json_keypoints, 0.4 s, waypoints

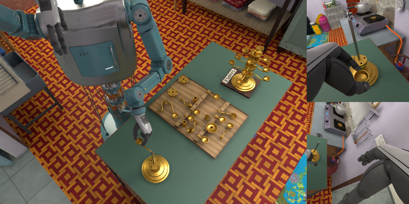R 287 -30 1455, 0 0 -100, 100 0 0, 96, tips 15 -12 123, 21 106 124, 4 106 125. L 491 146 981, 33 -36 -87, -75 -66 -1, 17, tips 15 -22 124, 15 -65 126, 7 -45 63. Base. Camera 909 209 1939, -54 3 -84, 15 99 -7
{"right": {"points": [287.0, -30.0, 1574.9, 229.1, -30.1, 1454.8, 345.1, -30.1, 1454.9], "thumb": [15.0, -12.0, 123.1], "index": [21.2, 105.6, 124.2], "middle": [4.0, 106.3, 125.3]}, "left": {"points": [451.0, 189.4, 1084.9, 477.2, 133.2, 980.5, 505.1, 158.1, 980.8], "thumb": [14.8, -22.4, 124.3], "index": [14.9, -64.9, 125.8], "middle": [6.9, -44.7, 62.6]}, "base": [0.0, 0.0, 0.000]}

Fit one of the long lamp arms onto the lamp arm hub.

{"right": {"points": [286.8, -30.1, 1574.9, 228.8, -30.2, 1454.9, 344.8, -30.1, 1454.9]}, "left": {"points": [466.9, 177.7, 1072.7, 496.5, 124.3, 968.8, 513.6, 138.5, 968.8], "thumb": [16.1, -42.9, 119.3], "index": [18.1, -45.6, 119.5], "middle": [6.9, -44.8, 62.5]}}
